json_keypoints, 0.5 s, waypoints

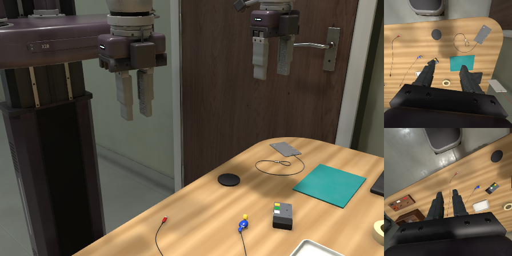R 412 -63 243, -1 -1 -100, 16 99 -1, 24. L 460 256 266, 2 0 -100, 16 99 0, 60. Camera 875 -372 433, -67 64 -38, 69 73 0
{"right": {"points": [412.9, -61.8, 363.0, 408.4, -84.2, 243.2, 415.5, -40.9, 242.9]}, "left": {"points": [456.6, 256.0, 386.3, 465.8, 295.1, 266.3, 453.4, 216.1, 266.3]}}

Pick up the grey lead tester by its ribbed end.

{"right": {"points": [423.8, -34.7, 242.0, 407.9, -51.8, 122.2, 436.9, -19.0, 121.7]}, "left": {"points": [541.7, 179.3, 270.8, 578.5, 200.5, 151.7, 527.9, 138.5, 151.9]}}
